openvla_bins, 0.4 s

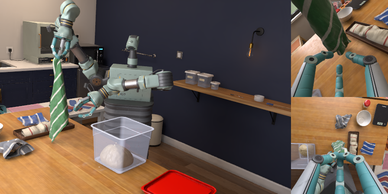R -435 -203 1474, -27 96 7, -37 -16 92, 0, tips 0 -9 146, 4 1 143, -6 6 145. L -361 75 1575, -80 57 -20, -42 -28 86, 37, tips 0 27 147, 23 -13 147, -23 -14 147. Base. Camera 1579, 9 -96 -25

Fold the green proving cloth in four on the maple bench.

127 128 130 141 84 125 0 128 128 128 128 128 128 128 128 128 127 129 129 126 138 132 67 128 128 128 128 128 128 128 128 128 128 128 128
